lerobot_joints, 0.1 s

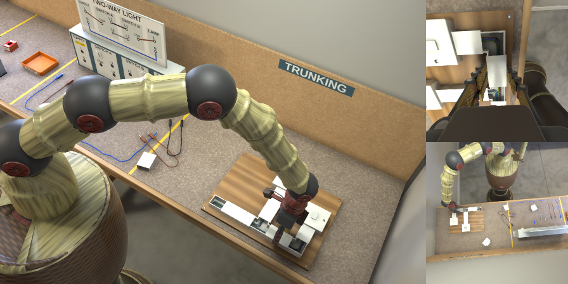R joints 50 53 18 76 3 35 33, 452 -498 54, -1 5 -100, -100 -8 1, 44. Torso joints 416. Base. Camera -167 -656 1176, 53 37 -76, 60 -80 3
{"j1.pos": 50.5, "j2.pos": 53.4, "j3.pos": 18.2, "j4.pos": 76.2, "j5.pos": 2.7, "j6.pos": 34.7, "j7.pos": 32.7, "grip.pos": 33, "t1.pos": 415.7, "forward.pos": 0.0, "left.pos": 0.0, "turn_left.pos": 0.0}

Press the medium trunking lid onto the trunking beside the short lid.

{"j1.pos": 49.8, "j2.pos": 52.4, "j3.pos": 19.3, "j4.pos": 77.7, "j5.pos": 0.1, "j6.pos": 30.5, "j7.pos": 35.5, "grip.pos": 27, "t1.pos": 415.6, "forward.pos": 0.0, "left.pos": -0.1, "turn_left.pos": 0.0}
